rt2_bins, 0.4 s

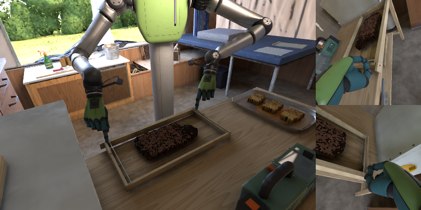R 542 -313 794, -1 -1 -100, 100 7 -1, 0, tips 33 78 94, 28 106 124, 6 40 64, -10 37 59, -22 38 55. L 385 145 787, 1 0 -100, -86 51 -1, 0, tips 32 -78 94, 28 -110 122, 6 -41 64, -10 -38 59, -22 -37 54. Camera 1136 -144 1233, -86 8 -50, 12 99 -5

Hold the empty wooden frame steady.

0 128 128 123 128 128 128 255 128 128 128 128 128 128 128 128 128 128 128 128 128 128 128 128 128 123 128 128 128 255 128 128 128 128 128 128 128 128 128 128 128 128 128 128 128
